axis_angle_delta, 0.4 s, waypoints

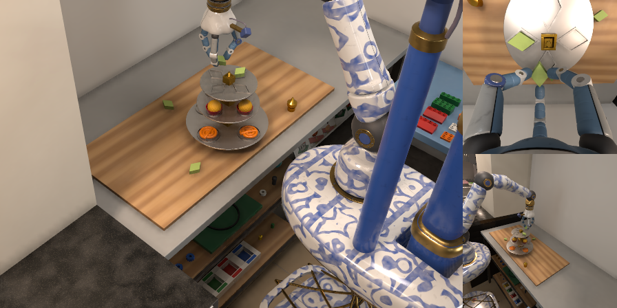R 541 32 230, 0 0 -100, 42 91 0, 28, tips 0 -23 146, 19 11 147, -19 11 146. Base. Camera -419 944 1188, 50 -51 -71, -69 -72 4

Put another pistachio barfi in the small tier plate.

position: -0.3 1.5 -0.6; rotation: 0.43 0.32 0.85 0.6; gripper: 1.4; thumb: 0.0 0.5 -0.2; index: -0.7 -0.4 -0.2; middle: 0.6 -0.4 -0.3
base: 0.0 0.0 0.0
